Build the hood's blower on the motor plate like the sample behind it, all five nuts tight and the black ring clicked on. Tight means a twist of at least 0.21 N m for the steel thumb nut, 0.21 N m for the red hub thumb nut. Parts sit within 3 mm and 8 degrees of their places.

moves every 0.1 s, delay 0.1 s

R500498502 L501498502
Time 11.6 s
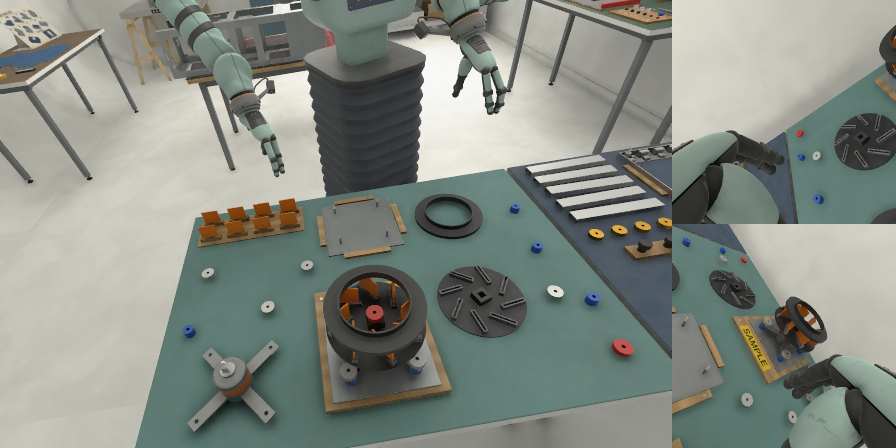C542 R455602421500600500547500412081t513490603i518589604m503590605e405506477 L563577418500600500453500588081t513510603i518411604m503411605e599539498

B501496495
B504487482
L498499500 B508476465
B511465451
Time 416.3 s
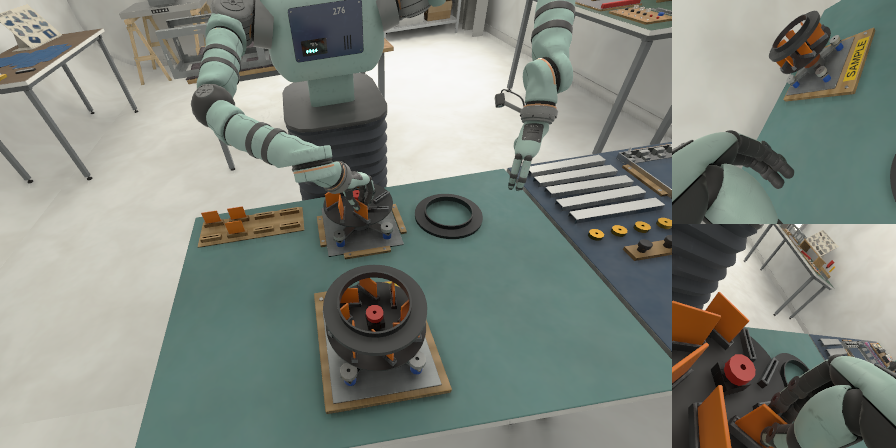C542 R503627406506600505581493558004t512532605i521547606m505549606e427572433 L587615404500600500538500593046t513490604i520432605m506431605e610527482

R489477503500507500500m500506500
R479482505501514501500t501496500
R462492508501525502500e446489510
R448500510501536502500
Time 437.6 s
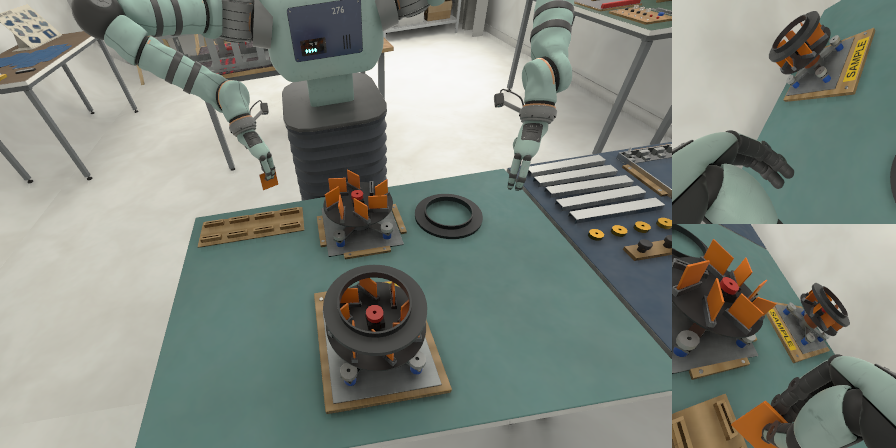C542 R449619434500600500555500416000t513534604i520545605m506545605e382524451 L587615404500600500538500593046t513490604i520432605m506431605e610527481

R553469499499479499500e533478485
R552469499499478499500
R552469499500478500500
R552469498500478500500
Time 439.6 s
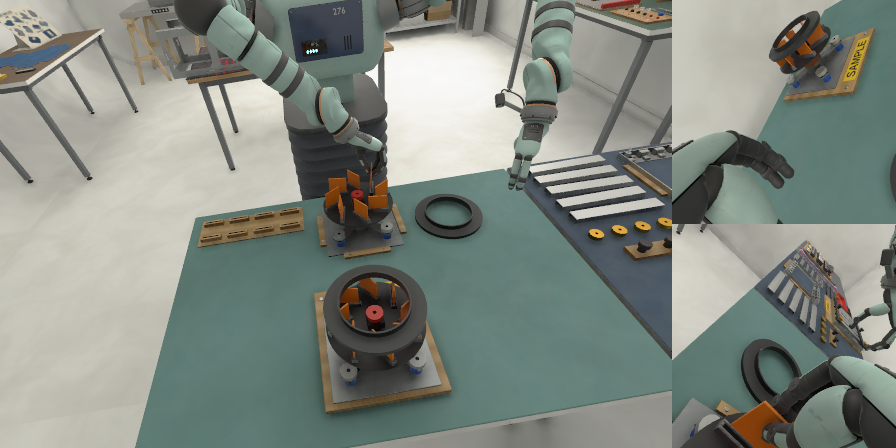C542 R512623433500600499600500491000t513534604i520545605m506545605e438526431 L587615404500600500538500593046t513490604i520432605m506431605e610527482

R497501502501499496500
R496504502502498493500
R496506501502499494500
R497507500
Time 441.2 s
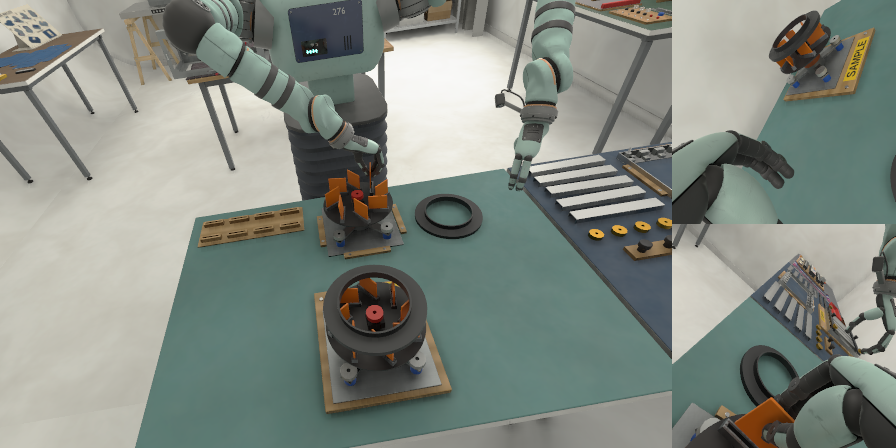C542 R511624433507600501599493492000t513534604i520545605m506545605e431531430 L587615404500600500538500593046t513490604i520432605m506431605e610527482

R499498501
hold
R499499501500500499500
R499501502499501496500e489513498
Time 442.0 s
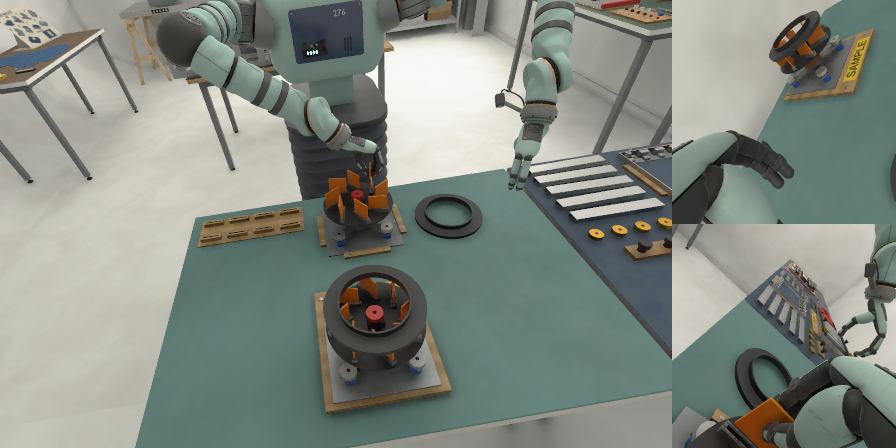C542 R511625433514599499599486491000t513534604i520545605m506545605e425539429 L587615404500600500538500593046t513490604i520432605m506431605e610527482

R499507502
R499504501
hold
hold
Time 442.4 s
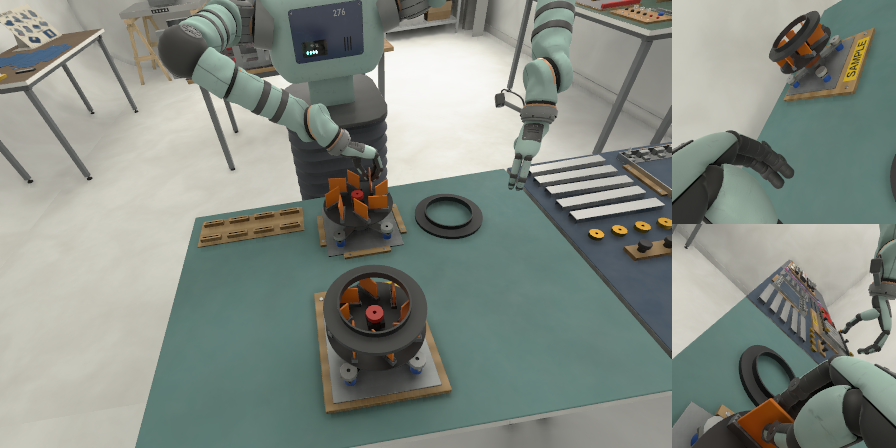C542 R511628434514599498599486491000t513534604i520545605m506545605e424543429 L587615404500600500538500593046t513490604i520432605m506431605e610527482

R499493501
R499488501
R499486501
R499488501
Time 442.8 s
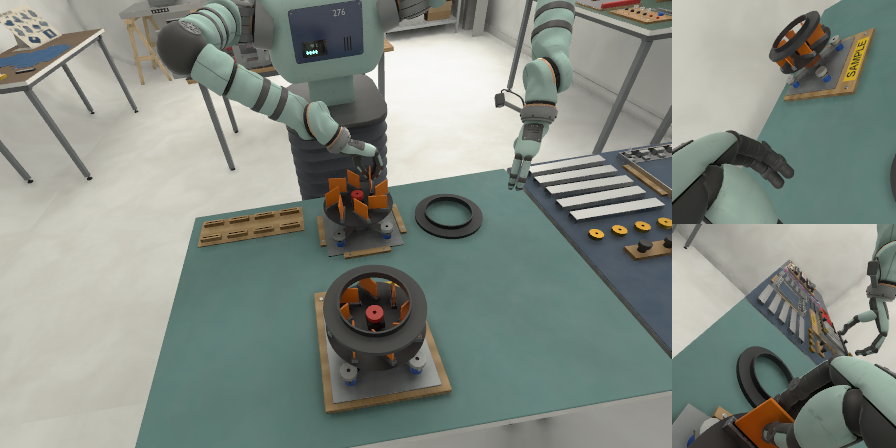C542 R511626433514599498599486491000t513534604i520545605m506545605e424540429 L587615404500600500538500592046t513490604i520432605m506431605e610527482

R499492501
hold
hold
hold
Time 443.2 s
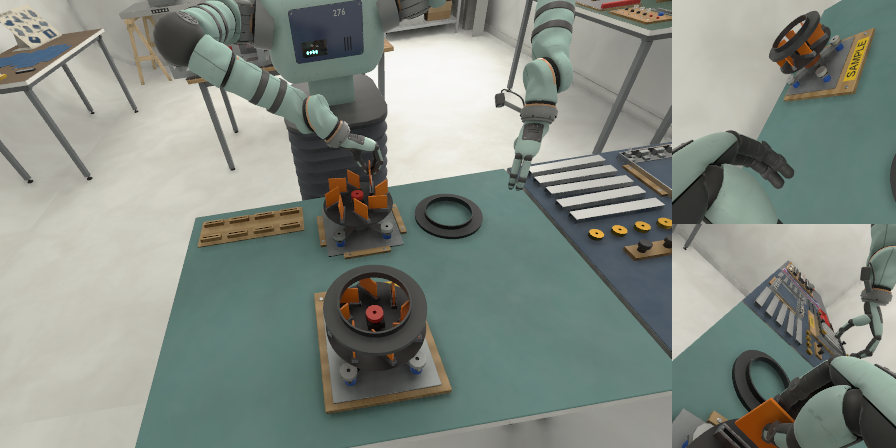C542 R511623434514599498599486491000t513534604i520545605m506545605e424537429 L587615404500600500538500593046t513490604i520432605m506431605e610527482

R497504502
R496509503
R497511502500500499500
R498510501
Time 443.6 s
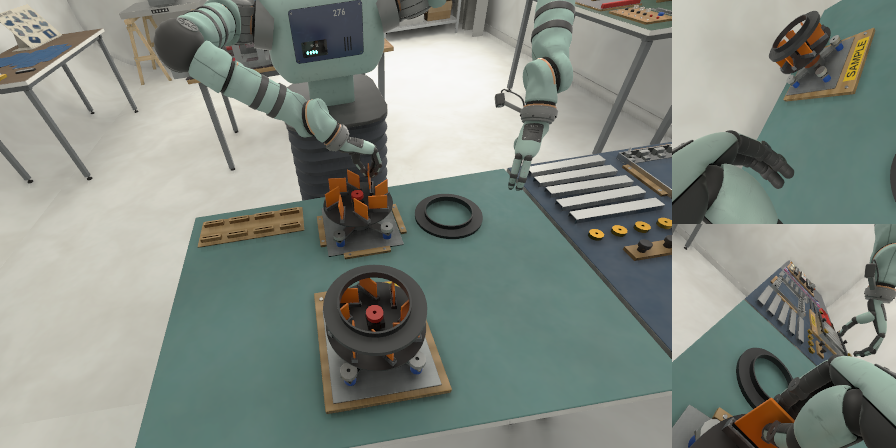C542 R510626434514599498599486491000t513534604i520545605m506545605e424540429 L587615404500600500538500593046t513490604i520432605m506431605e610527482

R499506501
hold
hold
hold
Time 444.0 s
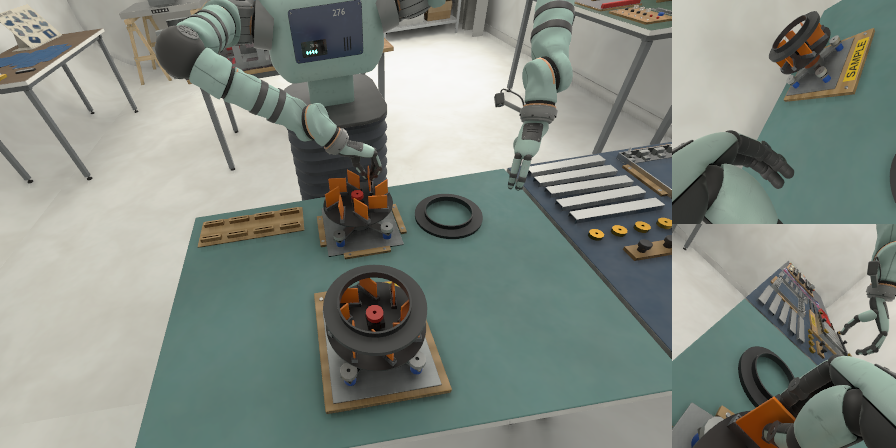C542 R510628434515599498598485491000t513534604i520545605m506545604e423543429 L587615404500600500538500593046t513490604i520432605m506431605e610528482

R499497501
R498491501
R499488501
R499487502
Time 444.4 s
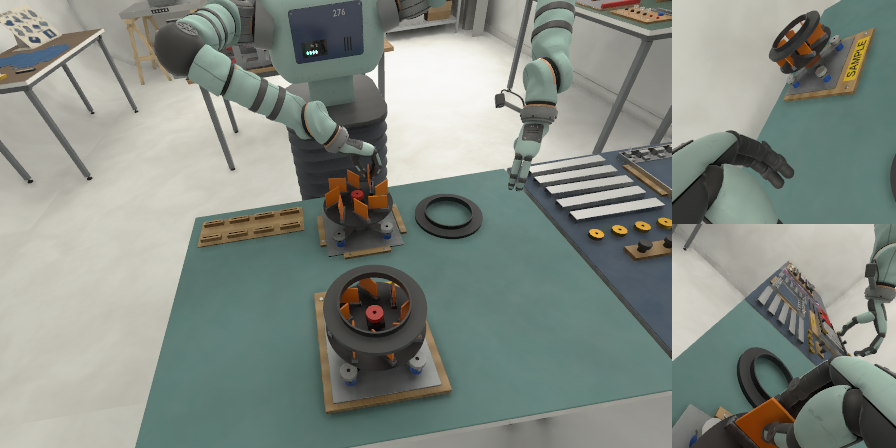C542 R510626434515599499598485491000t513534604i520545605m506545604e423541429 L587615403500600500538500593046t513490604i520432605m506431605e610528482

R499491502
hold
hold
hold
R497504502498501500500
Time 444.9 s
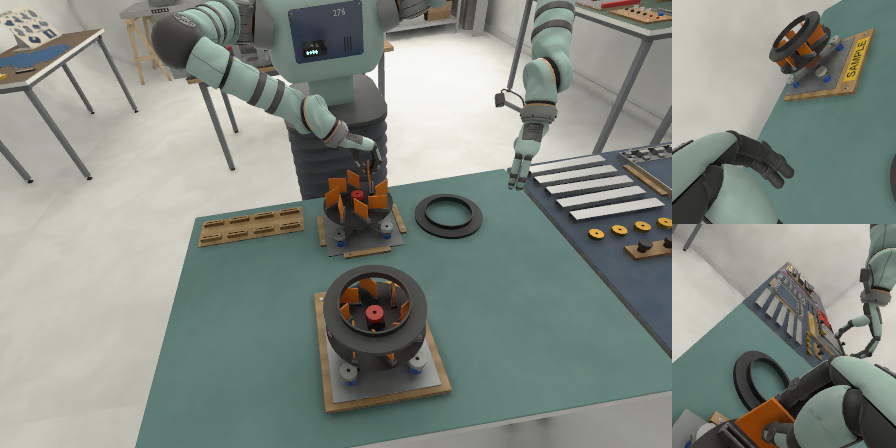C542 R510623434515599498598485491000t513534604i520545605m506545604e423538429 L587615404500600500538500593046t513490604i520432605m506431605e610527482

R496510503497501500500
R497511502497501499500
R499510502
R499505501
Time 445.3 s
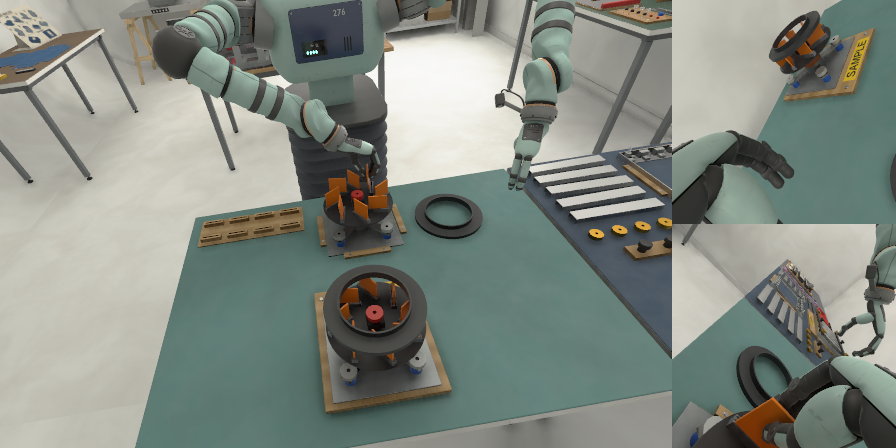C542 R509627434515599495598485490000t513534604i520545605m506545604e421544429 L587615404500600500538500593046t513490604i520432605m506431605e610527482

R499501501
hold
hold
R499493501500500501500
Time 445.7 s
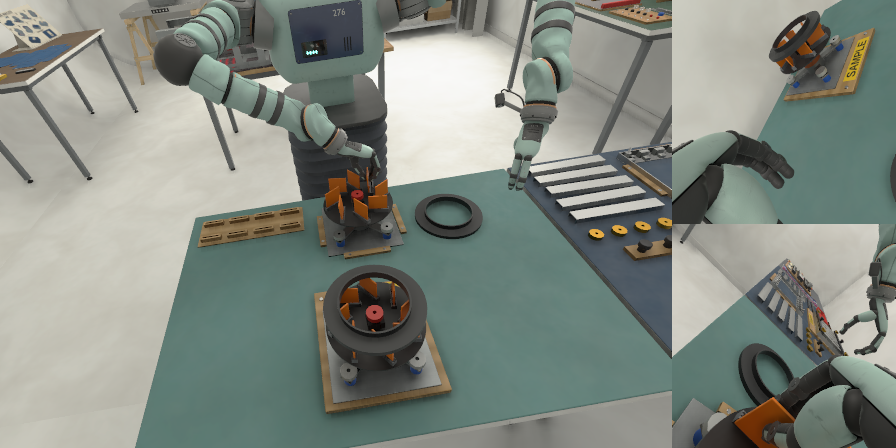C542 R509629435515599495598484490000t513534604i520545605m506545605e421546429 L587615404500600500538500593046t513490604i520432605m506431605e610527482

R500489500501500502500
R502492499502500505500
R505496499502499508500
R506497499502499509500
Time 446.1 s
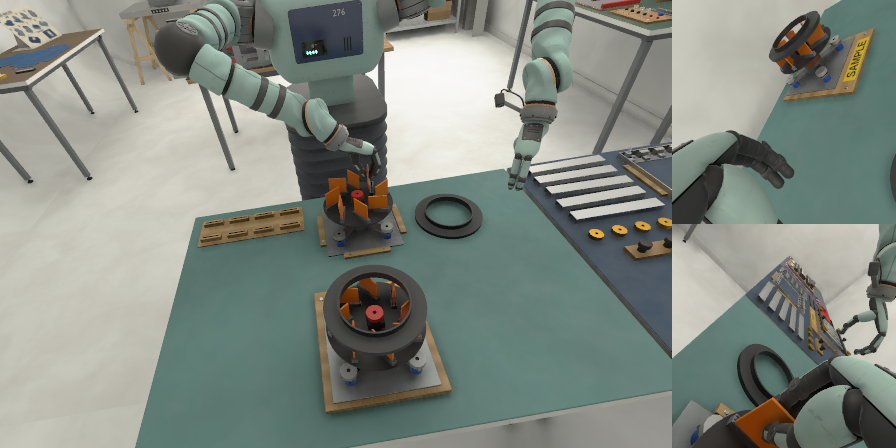C542 R510626434511599496599488490000t513534604i520545605m506545605e425540429 L587615404500600500538500593046t513490604i520432605m506431605e610527482

R505497498502500508500
R502498499501500505500
hold
hold
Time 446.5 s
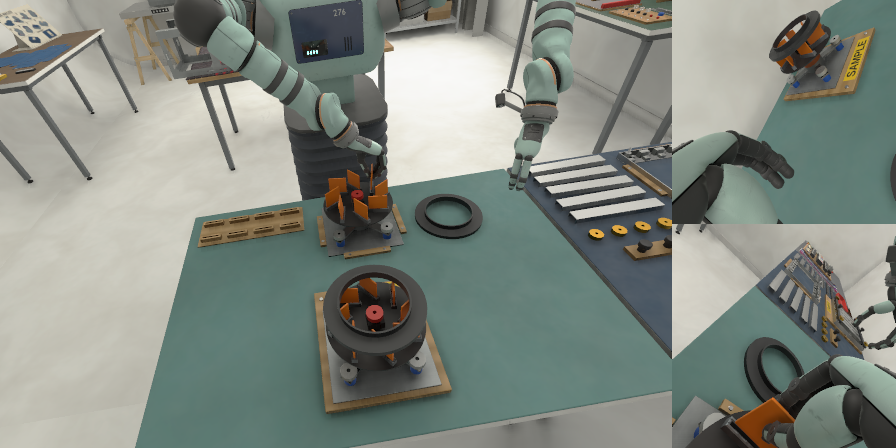C542 R512626433500600499600500491000t513534604i520545605m506545605e437529430 L587615404500600500538500593046t513490604i520432605m506431605e610527482

hold
hold
R498499501500500496500
R497500501499500492500
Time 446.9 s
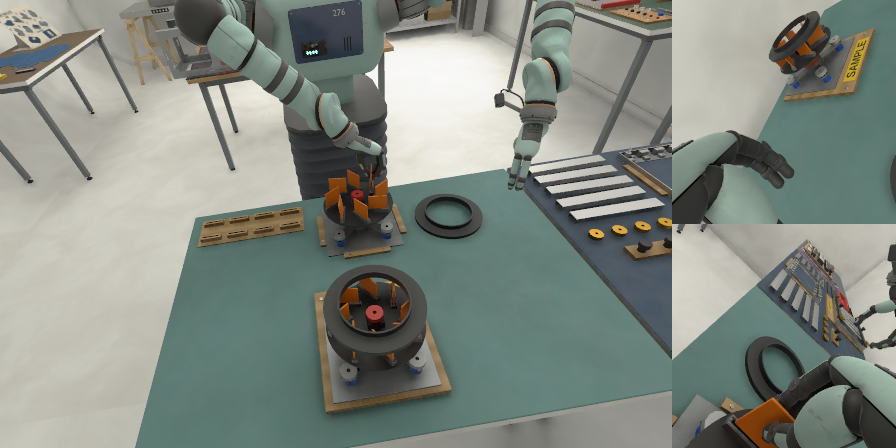C542 R511626433500600499600500491000t513534604i520545605m506545605e437529430 L587615404500600500538500592046t513490604i520432605m506431605e610527482

R496503501499500493500
R497507500
R498508500
R500507502
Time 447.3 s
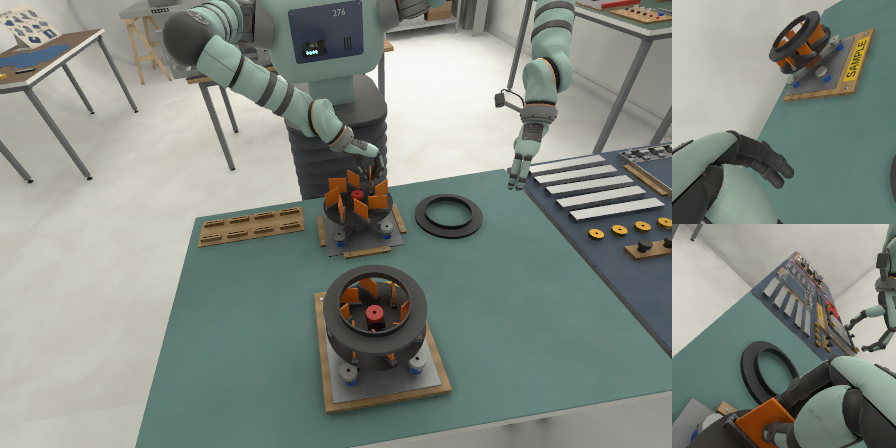C542 R511628433508600498599491491000t513534604i520545605m506545605e429538429 L587615404500600500538500593046t513490604i520432605m506431605e610527482

R500504502
R499501501
R498499500500500499500
hold
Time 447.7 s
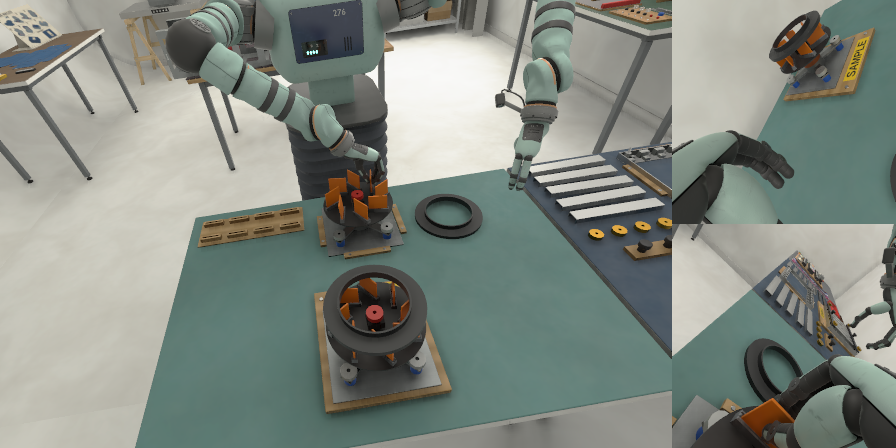C542 R511630433508600498599492491000t513534604i520545605m506545604e429541429 L587615404500600500538500593046t513490604i520432605m506431605e610527482

hold
Rt500508497i499495498m499496499 L500491493
R500498501500499500500t500503499i500498499m500499499 L501483483
Rt500499500i500501500m500501500 L502474472
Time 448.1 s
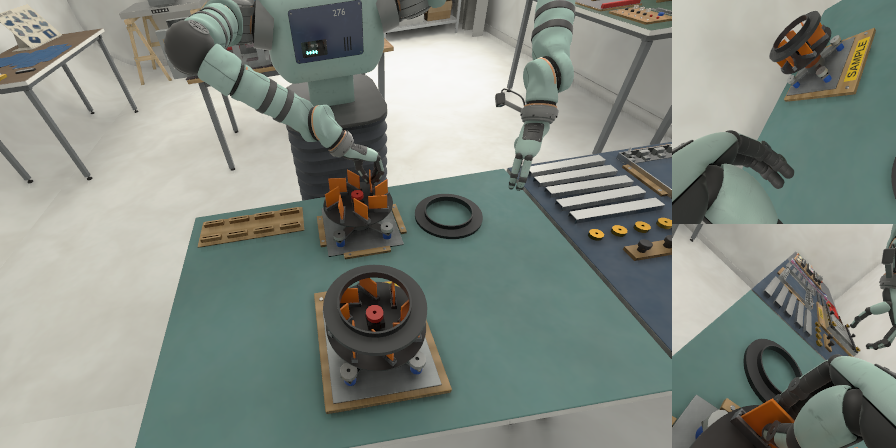C542 R511630433509600498599491491000t513534604i520545605m506546605e428541428 L587614402500600500538500593046t513490604i520432605m506431605e610528482

R499498501500500500500t500499500i500502500 L502468465
R498497501t500498500i500502500m500502500 L501472470
R498493501t500498500i500503500m500503500 L501480480
R499484501t500494500i500506500m500506500e504482502 L500488491
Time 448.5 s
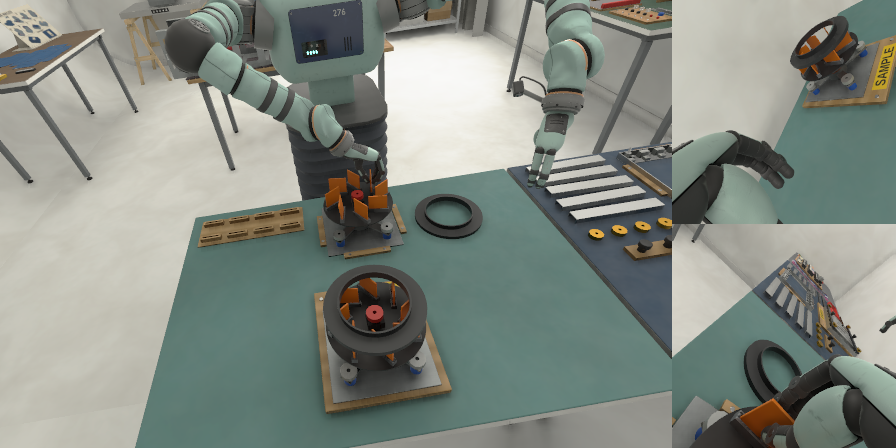C542 R511630433509600499599491491002t512532604i520547605m506547605e428540429 L589603389500600501538499592046t513490604i520432605m506431605e606529476

R499475501m500505500
R494472499500502500500 L500498501
R485475494500504500500
R469481484501508501500 L498498501
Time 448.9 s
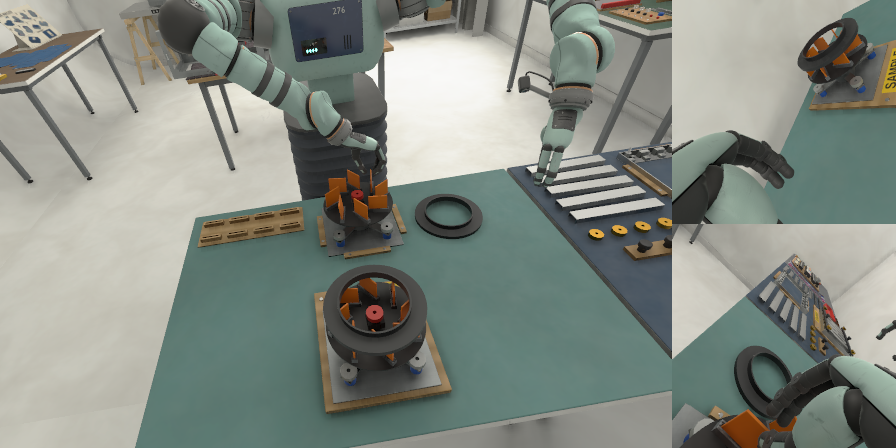C542 R510621433509600498599491490013t512527604i520552605m506552605e428531430 L589601386500600500538500592046t513490604i520432605m506431605e605528474

R455488476502511501500t500499500
R448493472502513501500
R445497471501514502500
R445499472501515502500
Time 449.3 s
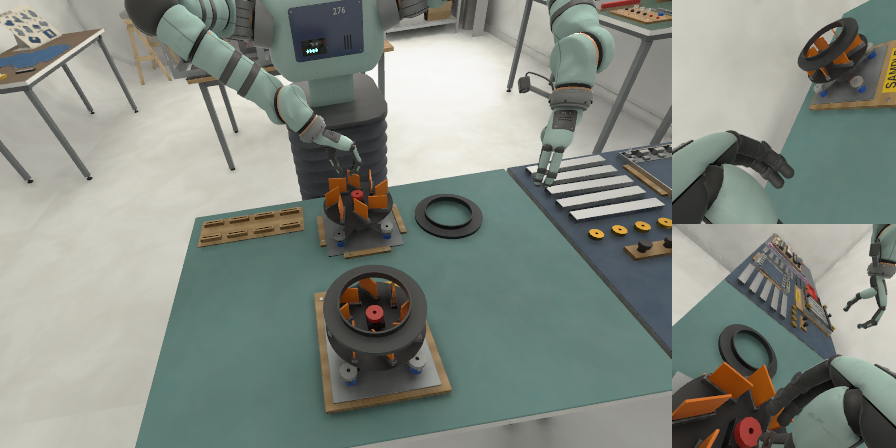C542 R493615423508600499597492475014t512526604i520553605m506553605e414523434 L589601386500600500538500592046t513490604i520432605m506431605e605528474

R446499471501515502500
R447499471501514502500
R447499471501514502500
R446499471501514502500
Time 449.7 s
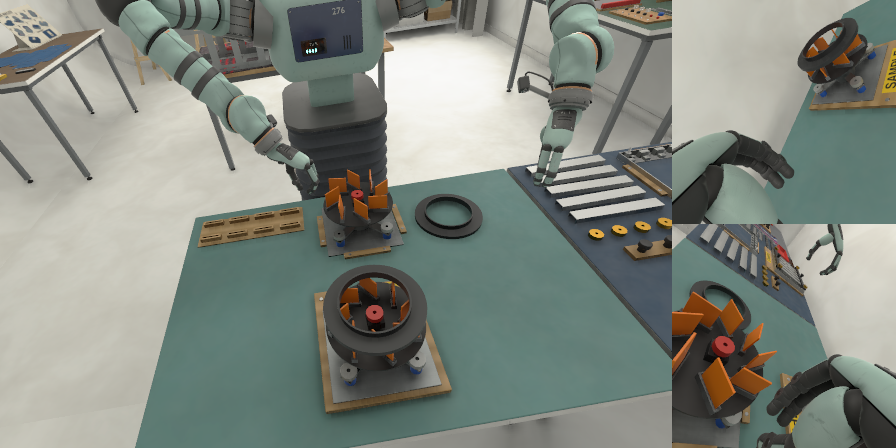C542 R470615409505600499589495454014t512526604i520553605m506553605e400520440 L589600386500600500538500593046t513490604i520432605m506431605e605528475

R446499471500514502500
R446499471500514502500
R447499471500514502500
R448499472500514502500e497500502
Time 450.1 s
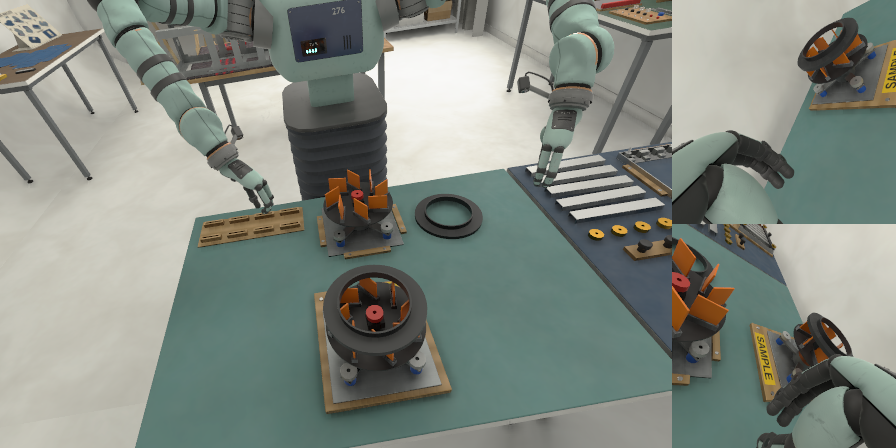C542 R446615395503600500577497437014t512526604i520553605m506553605e394517444 L589600386500600500538500593046t513490604i520432605m506431605e605528475

R451499473500514502500e495505501
R462499480500511502500e494507501
R475498487500507502500e496506500
R487498494
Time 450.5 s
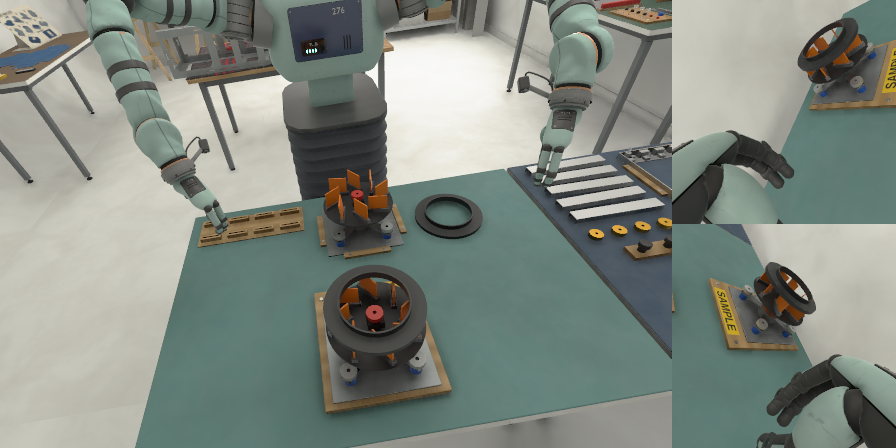C542 R426615383501600500564499423014t512526604i520553605m506553605e391518446 L589600386500600500538500593046t513490604i520432605m506431605e605528475

hold
hold
R501499501
hold
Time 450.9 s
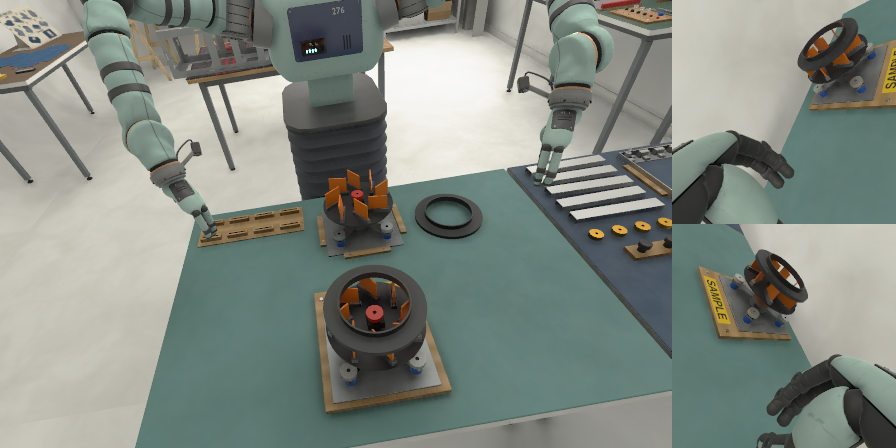C542 R423615381500600500561500421014t512526604i520553605m506553605e390519446 L589600386500600500538500593046t513490604i520432605m506431605e605528475

L498498500499500501500
L493496498497502503500
L486494495493504505500
L481492491489504508500e501508498
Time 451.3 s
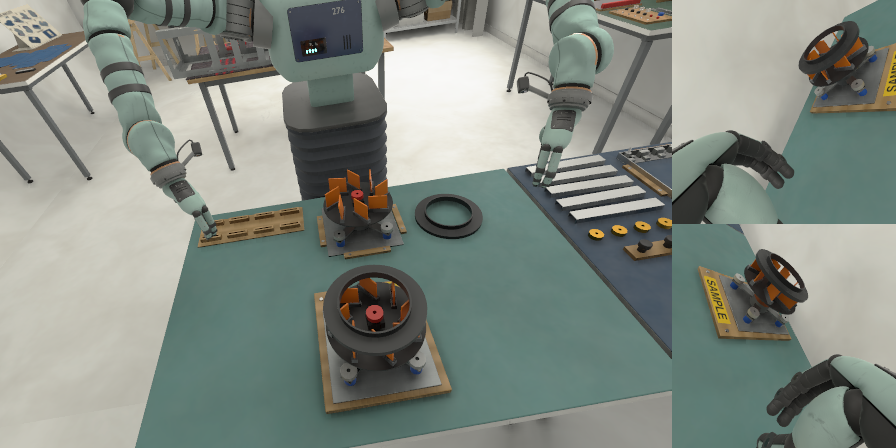C542 R423616381500600500562500421014t512526604i520553605m506553605e390519446 L588600386498600498539502592046t513490604i520432605m506431605e605529475

L478488488486504510500e501509498
L477483485483503510500e503513499
L480480483480500510500e505516501
L486477482478496510500e507520504
